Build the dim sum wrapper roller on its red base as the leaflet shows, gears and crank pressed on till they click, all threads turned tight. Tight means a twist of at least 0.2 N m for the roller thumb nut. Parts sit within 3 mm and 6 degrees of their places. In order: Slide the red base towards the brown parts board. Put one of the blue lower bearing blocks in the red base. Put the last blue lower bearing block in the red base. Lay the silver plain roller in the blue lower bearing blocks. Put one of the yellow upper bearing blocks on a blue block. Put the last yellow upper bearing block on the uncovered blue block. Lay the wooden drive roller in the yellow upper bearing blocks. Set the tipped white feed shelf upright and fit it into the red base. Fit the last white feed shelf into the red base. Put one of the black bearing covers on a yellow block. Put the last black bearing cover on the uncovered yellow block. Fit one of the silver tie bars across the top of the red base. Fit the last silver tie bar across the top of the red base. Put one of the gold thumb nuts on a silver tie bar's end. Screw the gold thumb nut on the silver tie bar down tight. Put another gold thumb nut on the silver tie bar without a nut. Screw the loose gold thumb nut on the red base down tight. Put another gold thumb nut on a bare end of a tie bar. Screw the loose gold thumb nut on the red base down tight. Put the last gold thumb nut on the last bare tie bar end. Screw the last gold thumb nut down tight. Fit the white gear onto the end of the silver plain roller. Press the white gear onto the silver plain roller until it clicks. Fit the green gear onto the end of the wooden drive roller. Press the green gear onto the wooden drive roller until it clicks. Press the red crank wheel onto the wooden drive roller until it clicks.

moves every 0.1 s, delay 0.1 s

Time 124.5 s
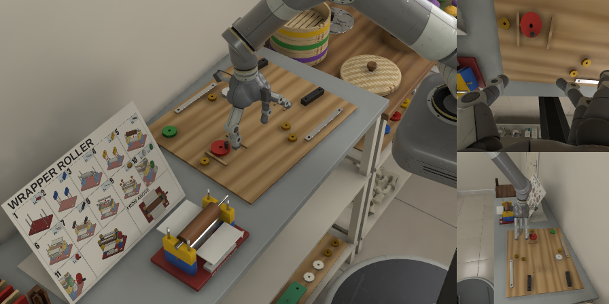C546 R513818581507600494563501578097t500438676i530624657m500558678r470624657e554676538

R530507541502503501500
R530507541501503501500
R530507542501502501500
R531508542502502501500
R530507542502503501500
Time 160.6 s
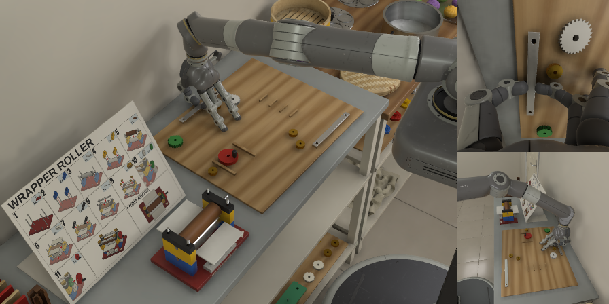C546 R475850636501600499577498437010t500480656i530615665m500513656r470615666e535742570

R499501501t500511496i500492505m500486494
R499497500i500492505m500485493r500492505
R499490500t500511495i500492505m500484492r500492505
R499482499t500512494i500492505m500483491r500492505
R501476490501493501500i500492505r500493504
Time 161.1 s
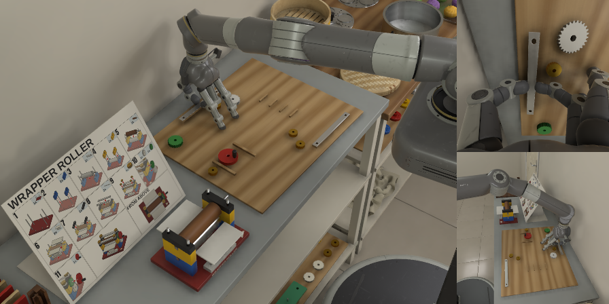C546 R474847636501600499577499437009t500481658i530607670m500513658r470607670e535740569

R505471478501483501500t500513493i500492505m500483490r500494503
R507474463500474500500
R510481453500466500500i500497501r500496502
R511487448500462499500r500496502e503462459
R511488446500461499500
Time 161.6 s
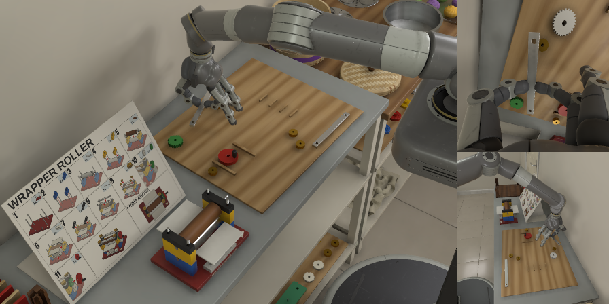C546 R478835619499600500597501476008t500481659i530598675m500513658r470600674e533720554

R510488446500461499500i500497501r500497501
R509487446500461499500
R508487447500461499500r500498501
R506488447500461499500
R504488448500461499500
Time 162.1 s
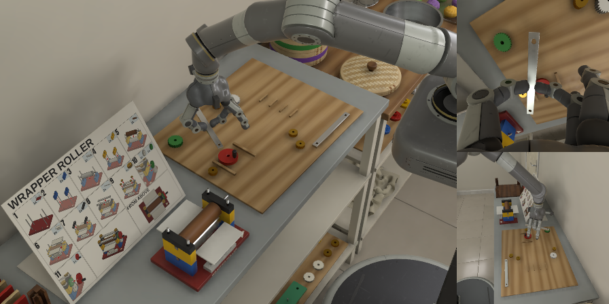C546 R483827587499600501583500555008t500481659i530595676m500513658r470596676e541697534

R503487449500461499500
R502487449499462499500
R500488448499462499500
R497488449500461499500
R496488450500461500500
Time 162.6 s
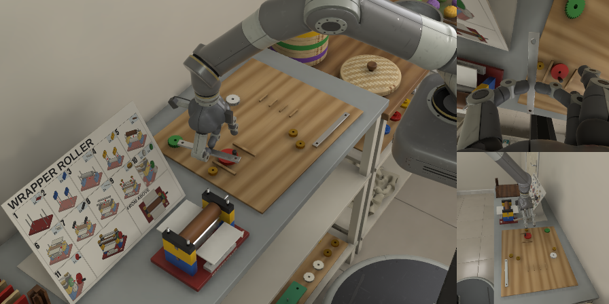C546 R484821561500600500531500595008t500481659i530595676m500513658r470595676e548686527

R494488451499462500500
R492488452499462499500
R491488451500461499500
R490488451500462500500
R491488453499464500500
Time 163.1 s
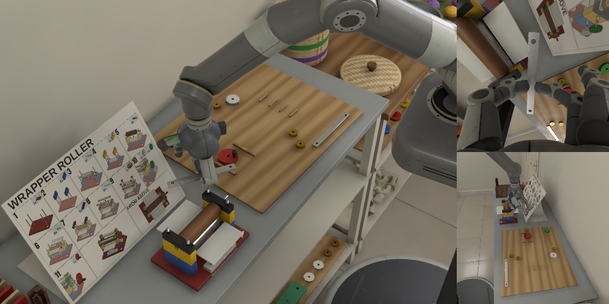C546 R480815534500600501457499590008t500481659i530595676m500513658r470595676e553681521

R492489458499466500500
R494497468500474500500
R496506480500484500500
R498509491499493500500
R499505498499498500500
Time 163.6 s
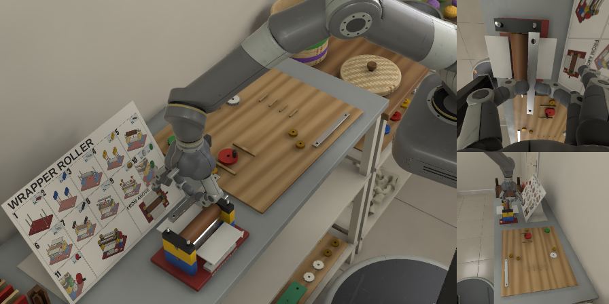C546 R477814516500600500420500560008t500481659i530595676m500513658r470595676e553681518

R500500500
hold
hold
hold
R500500501
hold
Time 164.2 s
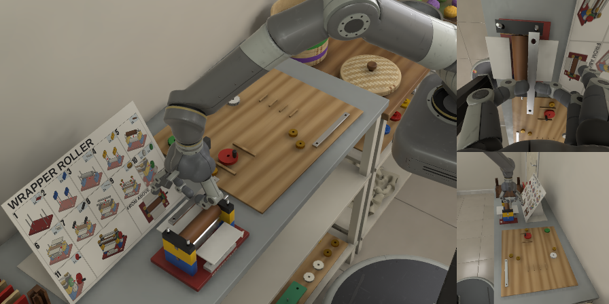C546 R476814516500600500420500559008t500481659i530595676m500513658r470595676e553682518

hold
R497499498499500498500
R495499495498500497500
R493499494498500496500
R493500494498500496500
R494501495498500497500
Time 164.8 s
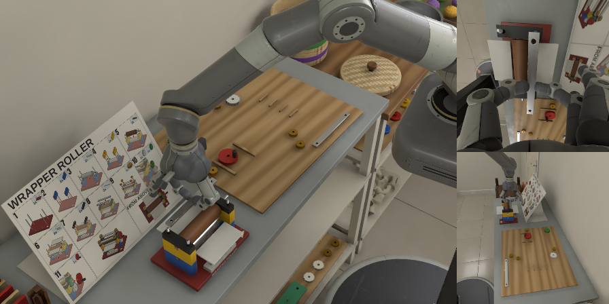C546 R474814514505600497420505559008t500481659i530595676m500513658r470595676e550686519

R496503497498500497500
R498504499
R500506500
R500506500
R500505500
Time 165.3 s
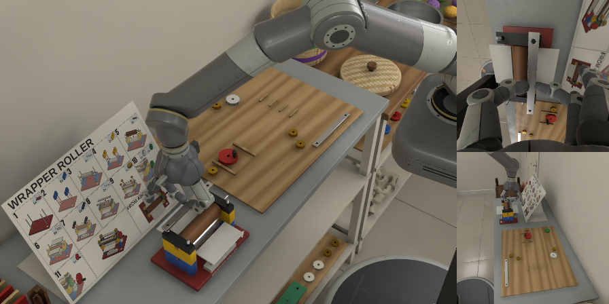C546 R473816513508600495420509559008t500481659i530595676m500513658r470595676e547690519

R500503500
hold
hold
R501503500
R500507500
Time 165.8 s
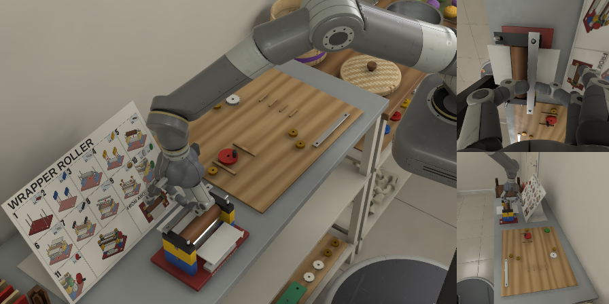C546 R473818513508600495420509559008t500481659i530595676m500513658r470595676e547690519

R500508500
R500507500
hold
hold
hold
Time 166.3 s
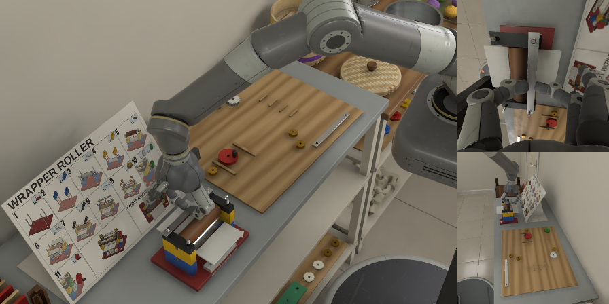C546 R473821513508600495420509559008t500481659i530595676m500513658r470595676e546692519

Rt500510495m500487493
R500500501500499500500t500503498m500495498
Rt500499500m500501500
R500499500500500500500t500498500m500502500
R500491500t500496500m500504500
R502481501t500495500i500502499m500505500r500502499
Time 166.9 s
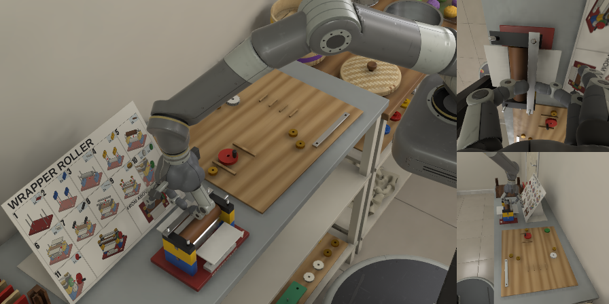C546 R473819513508600495420509559011t500480659i530595676m500514658r470595677e546691520

R508475508t500492500i500515492m500509501r500515491
R516476516t500494499i500520489m500508501r500518489
R526488527501501501500i500522486m500507501r500519488e517474506
R533502534i500516489r500517488
R537509536i500511491m500502501r500513491
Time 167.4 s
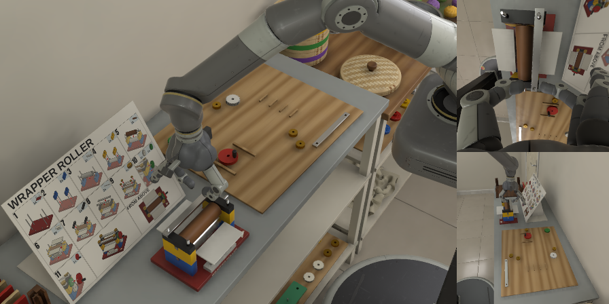C546 R481811521506600496420508560027t500473658i530615665m500524659r470613666e553681522

R536509537500500500500
R536509537501500500500r500504497
R537509537501501500500i500502498r500501499
R537509536501501501500
R536509536
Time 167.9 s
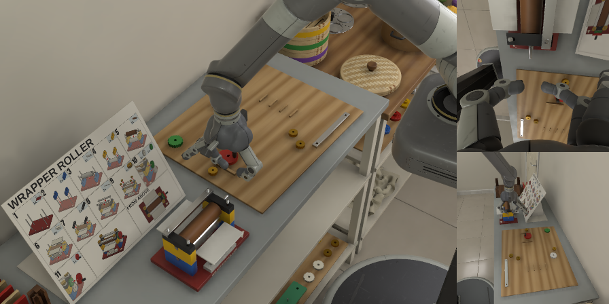C546 R501816541505600496420506560030t500472658i530624657m500525660r470624658e559672531

R536509537r500503497
R536510537501500500500
R536510536
R536509536
R536509537501501501500
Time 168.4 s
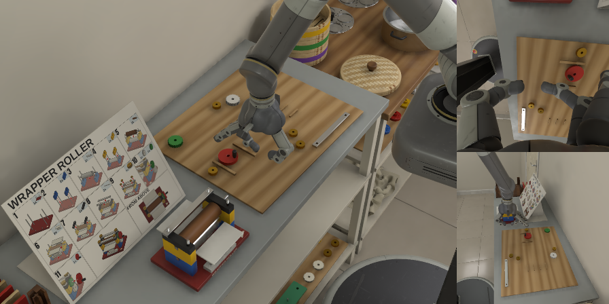C546 R521822562504600497420505560030t500472658i530625657m500525660r470622659e563667543

R536509537
R537509536
R536509536500500500500
R536509536501500501500
R537509536
